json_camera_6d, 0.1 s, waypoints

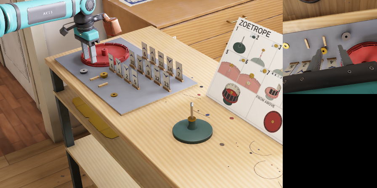R -201 -142 1842, 9 86 50, -60 -36 72, 44. Camera 888, -8 -86 -51
{"arm": {"position": [-0.201, -0.142, 1.842], "rotation": [-0.796, 0.363, -0.484, -0.598, -0.355, 0.718], "gripper": 0.044}}

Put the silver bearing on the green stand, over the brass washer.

{"arm": {"position": [-0.234, -0.138, 1.893], "rotation": [-0.819, 0.345, -0.458, -0.568, -0.380, 0.730], "gripper": 0.044}}
